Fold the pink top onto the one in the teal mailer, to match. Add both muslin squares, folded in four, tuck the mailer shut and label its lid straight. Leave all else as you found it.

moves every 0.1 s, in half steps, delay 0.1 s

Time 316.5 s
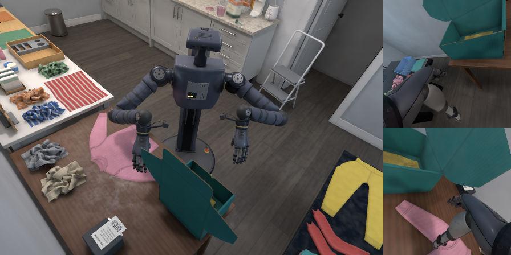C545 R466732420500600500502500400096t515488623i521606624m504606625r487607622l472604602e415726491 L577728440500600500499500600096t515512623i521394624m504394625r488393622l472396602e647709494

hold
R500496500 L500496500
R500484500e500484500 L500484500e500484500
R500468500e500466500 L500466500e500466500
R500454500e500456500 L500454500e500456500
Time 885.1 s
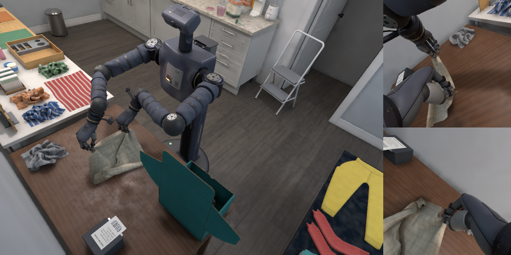C545 R399727431505600497440500420000t515544624i521553626m506551625r488547622l472549610e390687531 L431727469496600504571501570000t516459624i522448626m508449625r487453622l473451609e498665420

R527438482 L525440483
R527438482 L526438485e532458484
R527436482 L527438482e537454484
R525436483 L527436482
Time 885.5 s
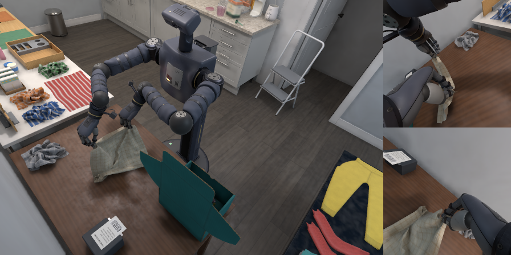C545 R405713427505600497441500419000t514544624i521553626m506551625r488547622l472549610e392680525 L437713465495600504571501570000t516459624i522448626m508449625r487453622l473451609e506657416

R525438483 L527438482
R527436482 L525436483
R527438482 L525438483
R524438486 L522438487
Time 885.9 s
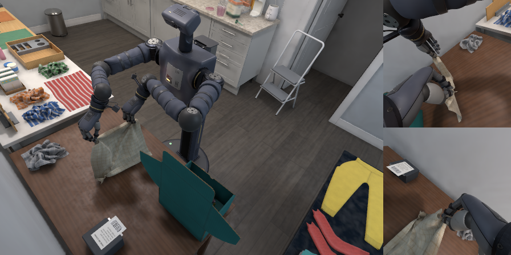C545 R410700424505600497441501419000t514544624i521553626m506551625r488547622l472549610e395673518 L442699461496600504571501570000t516459624i522448626m508449625r487453622l473451609e514650414

R520438490e511458481 L520440490
R516440492 L518440491
R518440491 L518440491e530464501
R518440491 L517440489
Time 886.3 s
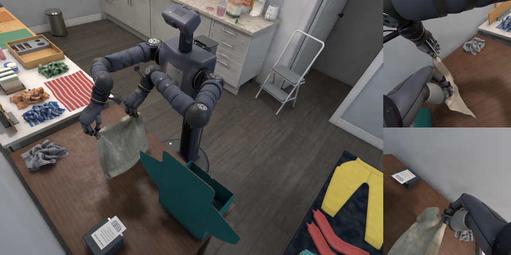C545 R414688422505600497441501419000t514544624i521553626m506551625r488547622l472549610e397667515 L446688459496600504572501570000t516459624i522448626m508449625r487453622l473451609e519645413

R519440488 L517440489
R517440489 L518440491
R518444491 L518444491
R512464496 L511464495
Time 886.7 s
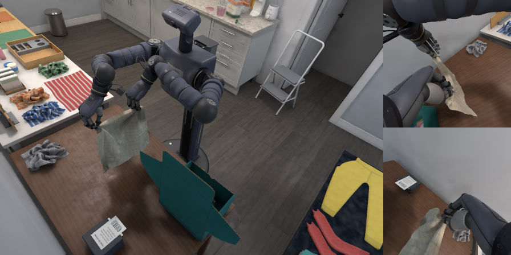C545 R418674419505600497441501419000t514544624i521553626m506551625r488547622l472549610e402657510 L451673456496600504572501570000t516459624i522448626m508449625r487453622l473451609e526637414

hold
hold
hold
hold
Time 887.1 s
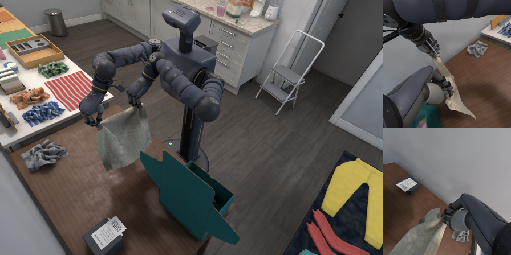C545 R419672419505600497441501419000t514544624i521553626m506551625r488547622l472549610e403656509 L451672456496600504571500570000t516459624i522448626m508449625r487453622l473451609e526637414

hold
hold
hold
hold
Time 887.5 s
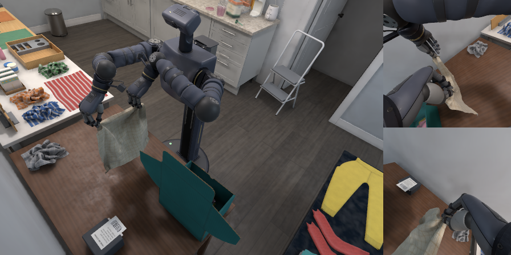C545 R419672419505600497441501419000t514544624i521553626m506551625r488547622l472549610e403656509 L451672456496600504571500570000t516459624i522448626m508449625r487453622l473451609e526637414

hold
hold
hold
hold
